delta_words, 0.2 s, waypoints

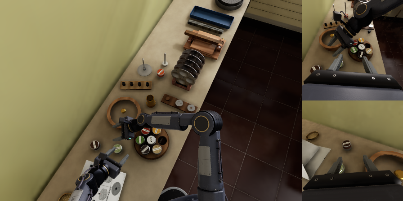R -260 1030 304, -80 59 -9, -10 1 99, 66. L -205 925 174, 36 67 65, 87 0 -49, 63. Base. Camera 1138, -6 90 43, 100 6 0

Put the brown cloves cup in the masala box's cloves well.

R left 45 down 14 near 19 ccw 3 tipright 1 close 1 L left 39 up 34 near 15 tipaway 2 ccw 1 tipright 2
